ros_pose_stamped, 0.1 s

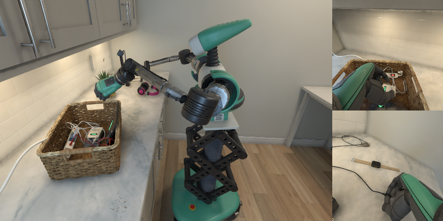R 561 -636 923, 27 -1 -96, 13 -99 4, 0, tips 18 35 105, 19 55 108, 7 44 66, -10 41 59, -22 41 54. L 558 226 1155, 35 -50 -79, -83 -56 -1, 14, tips 15 -26 124, 15 -67 125, 6 -44 74, -10 -41 66, -21 -40 59. Base. Camera 220 998 1494, 6 -88 -47, -100 -7 1
right_pose: {position: {x: 0.5614, y: -0.6357, z: 0.9229}, orientation: {x: 0.988, y: 0.066, z: 0.137, w: 0.012}}
right_gripper: {position: 0.0000}
right_thumb: {thumb_x: 0.0175, thumb_y: 0.0352, thumb_z: 0.1055}
right_index: {index_x: 0.0187, index_y: 0.0545, index_z: 0.1081}
right_middle: {middle_x: 0.0066, middle_y: 0.0444, middle_z: 0.0663}
right_ring: {ring_x: -0.0103, ring_y: 0.0413, ring_z: 0.0594}
right_little: {little_x: -0.0216, little_y: 0.0407, little_z: 0.0537}
left_pose: {position: {x: 0.5576, y: 0.2257, z: 1.1552}, orientation: {x: 0.837, y: -0.442, z: 0.286, w: 0.148}}
left_gripper: {position: 0.0139}
left_thumb: {thumb_x: 0.0152, thumb_y: -0.0264, thumb_z: 0.1244}
left_index: {index_x: 0.0154, index_y: -0.0669, index_z: 0.1253}
left_middle: {middle_x: 0.0064, middle_y: -0.0438, middle_z: 0.0741}
left_ring: {ring_x: -0.0099, ring_y: -0.0405, ring_z: 0.0656}
left_little: {little_x: -0.0213, little_y: -0.0395, little_z: 0.0591}
base: {forward: 0.0000, left: 0.0000, turn_left: 0.000}

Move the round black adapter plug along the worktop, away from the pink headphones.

right_pose: {position: {x: 0.5766, y: -0.6331, z: 0.9145}, orientation: {x: 0.990, y: 0.040, z: 0.137, w: 0.016}}
right_thumb: {thumb_x: 0.0185, thumb_y: 0.0392, thumb_z: 0.1045}
right_index: {index_x: 0.0197, index_y: 0.0505, index_z: 0.1061}
right_middle: {middle_x: 0.0066, middle_y: 0.0444, middle_z: 0.0643}
right_ring: {ring_x: -0.0103, ring_y: 0.0423, ring_z: 0.0574}
right_little: {little_x: -0.0216, little_y: 0.0417, little_z: 0.0527}
left_pose: {position: {x: 0.5577, y: 0.2259, z: 1.1550}, orientation: {x: 0.837, y: -0.443, z: 0.286, w: 0.149}}
left_gripper: {position: 0.0140}
left_thumb: {thumb_x: 0.0152, thumb_y: -0.0265, thumb_z: 0.1244}
left_index: {index_x: 0.0152, index_y: -0.0668, index_z: 0.1259}
left_middle: {middle_x: 0.0063, middle_y: -0.0439, middle_z: 0.0743}
left_ring: {ring_x: -0.0099, ring_y: -0.0406, ring_z: 0.0653}
left_little: {little_x: -0.0210, little_y: -0.0395, little_z: 0.0591}
base: {forward: 0.0001, left: -0.0001, turn_left: 0.000}
